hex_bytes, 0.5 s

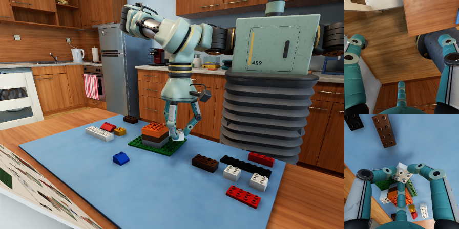R 18 205 481, -1 100 -3, -99 -1 -14, 27, tips 0 -19 144, 20 10 145, -21 11 145. L 527 40 289, 0 100 0, -94 0 34, 142, tips 0 82 147, 71 -41 147, -71 -41 147. Base. Camera 1050, 0 31 95, 100 0 0

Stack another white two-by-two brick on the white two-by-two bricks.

40D8287367F082134CE978008008008008008008008008008008047FF800800800000800800800800800800800800800800800800
